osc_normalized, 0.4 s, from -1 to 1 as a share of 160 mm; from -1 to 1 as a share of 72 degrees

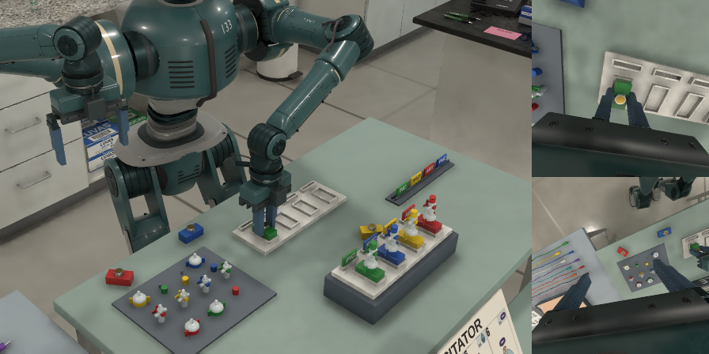R 320 -358 289, 0 0 -100, 0 100 0, 110. L 422 -44 38, 0 -1 -100, -20 98 -1, 25. Base. Camera 1382 -754 946, -67 50 -55, 59 81 1

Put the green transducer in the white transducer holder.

[0.000, 0.000, 0.000, 0.000, 0.000, 0.000, -1.00, 0.000, -0.001, -0.032, 0.000, 0.000, 0.000, 0.35, 0.000, 0.000, 0.000]
